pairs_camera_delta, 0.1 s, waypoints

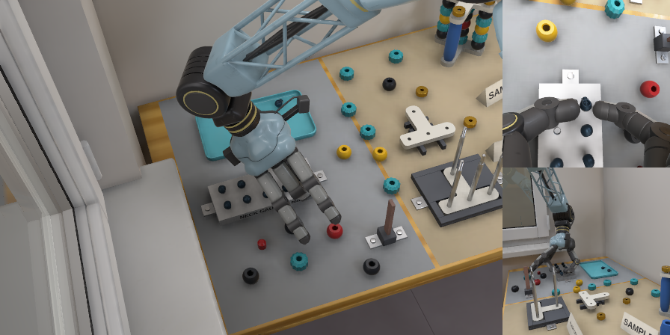R 90 25 1133, 56 56 61, 21 62 -75, 14, tips 0 -20 158, 30 124 157, 0 18 160, -30 124 157. Base. Camera 1715, -8 -62 -78

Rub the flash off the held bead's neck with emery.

position x=+0 y=+0 z=-1 rotation rx=+0.1 ry=+0.0 rz=+0.0 grip=-1 thumb thumb_x=+0 thumb_y=+1 thumb_z=+1 index index_x=+0 index_y=+0 index_z=+0 middle middle_x=+0 middle_y=-1 middle_z=+0 ring ring_x=+0 ring_y=+0 ring_z=+1 | base forward=+0 left=+0 turn_left=+0.0
